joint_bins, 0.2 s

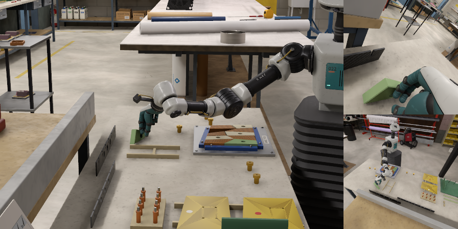R joints 51 41 55 -14 -109 100, 428 -679 820, -1 -12 -99, -69 -72 10, 9, tips 15 35 124, 24 59 126, 6 59 126, -10 40 66, -21 39 59. Torso joints 210. Base. Camera 2332 203 1473, -89 -36 -27, -38 93 1

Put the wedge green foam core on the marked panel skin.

134 129 119 126 134 125 25 128 128 128 128 128 128 128 128 128 128 128 128 128 128 128 128 128 128 128
